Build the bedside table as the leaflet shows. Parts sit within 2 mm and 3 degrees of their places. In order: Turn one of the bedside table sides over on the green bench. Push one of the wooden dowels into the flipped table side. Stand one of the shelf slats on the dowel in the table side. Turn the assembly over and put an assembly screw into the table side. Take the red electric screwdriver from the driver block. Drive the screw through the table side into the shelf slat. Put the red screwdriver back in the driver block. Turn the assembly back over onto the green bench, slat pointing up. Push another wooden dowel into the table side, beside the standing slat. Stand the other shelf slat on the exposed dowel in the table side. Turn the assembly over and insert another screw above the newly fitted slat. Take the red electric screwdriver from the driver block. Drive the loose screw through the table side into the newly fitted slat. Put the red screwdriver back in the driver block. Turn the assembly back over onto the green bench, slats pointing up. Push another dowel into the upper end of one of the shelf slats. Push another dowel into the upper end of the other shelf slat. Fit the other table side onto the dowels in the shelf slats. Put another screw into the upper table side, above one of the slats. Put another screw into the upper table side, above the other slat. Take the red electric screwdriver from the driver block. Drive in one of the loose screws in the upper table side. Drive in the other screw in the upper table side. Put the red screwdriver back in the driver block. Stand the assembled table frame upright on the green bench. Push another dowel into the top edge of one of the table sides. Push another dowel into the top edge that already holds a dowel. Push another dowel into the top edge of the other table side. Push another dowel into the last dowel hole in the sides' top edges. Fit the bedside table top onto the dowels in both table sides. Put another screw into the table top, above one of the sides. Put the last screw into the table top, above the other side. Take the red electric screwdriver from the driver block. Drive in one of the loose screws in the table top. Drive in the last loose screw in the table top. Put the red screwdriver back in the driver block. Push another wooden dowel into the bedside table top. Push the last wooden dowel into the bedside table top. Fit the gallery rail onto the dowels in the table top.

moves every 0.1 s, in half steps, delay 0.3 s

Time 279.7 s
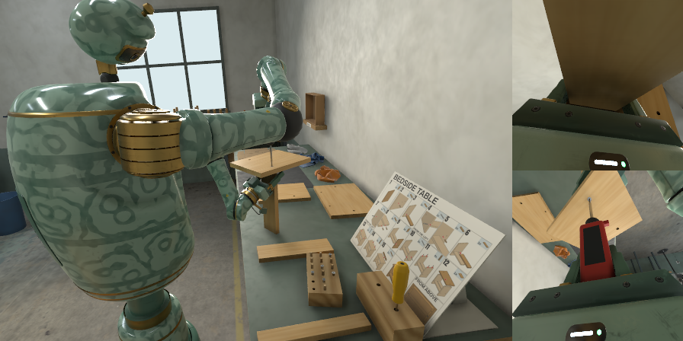C519 R509549511494587549401500487042e514530419 L513593518569452555437499578076e444558508

R501498496502508501500
R501496496500498500500
R499496497497490501500
R497494497498490499500
R497492497498496499500
R497486497
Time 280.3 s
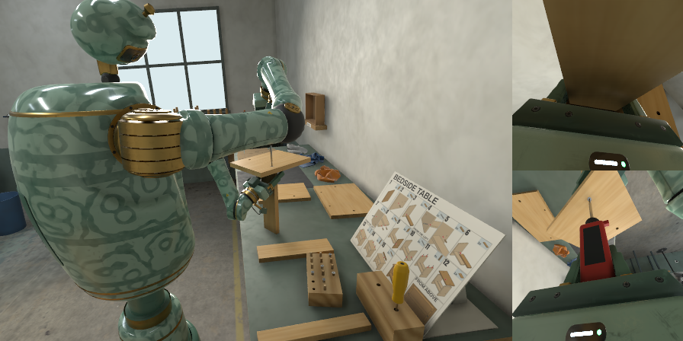C519 R509549511492586550401500484042e515531418 L513593518568452556436499577076e444559508

R499482497
R499486497
hold
hold
